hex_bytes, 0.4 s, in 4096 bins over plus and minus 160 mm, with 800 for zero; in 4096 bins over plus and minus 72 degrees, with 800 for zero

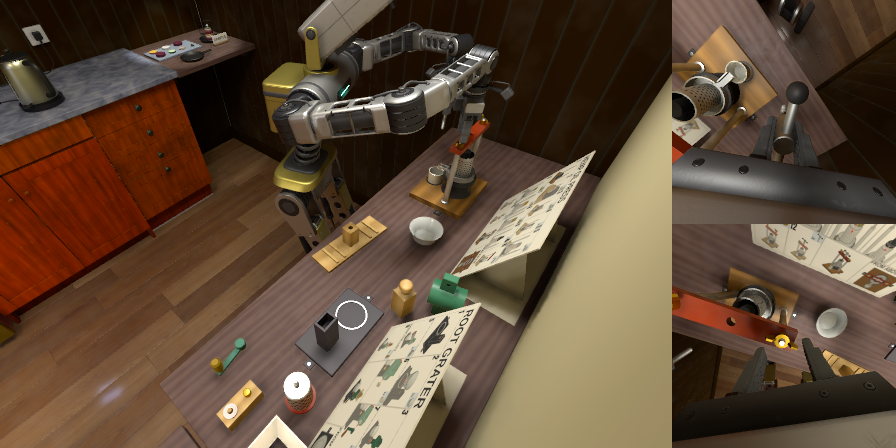R 355 547 890, 0 100 0, -13 0 -99, 50. L 375 599 1142, 0 100 0, 2 0 100, 23. Base. Camera 846, -3 72 70, 100 4 0

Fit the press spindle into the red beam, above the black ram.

754AFA79C8008008008BF7F479B61A7FE7FD46CE25800800800
